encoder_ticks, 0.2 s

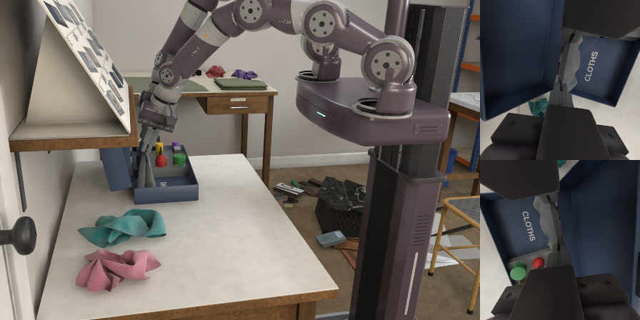R joints 14 53 5 93 -125 -20 23, 567 -248 158, 34 21 -92, 94 0 34, 4. L joints -34 62 9 64 -3 22 -55, 567 -145 156, 33 -20 -92, -94 0 -34, 3. Torso joints 793. Base. Camera 612 1099 574, -23 -91 -35, -97 23 3
2203,2655,2102,3108,627,1822,2315,4,1663,2756,2147,2775,2008,2302,1423,3,793,0,0,2048

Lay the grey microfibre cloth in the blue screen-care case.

2200,2676,2094,3091,608,1822,2336,4,1666,2777,2140,2754,2012,2311,1419,0,793,0,0,2048
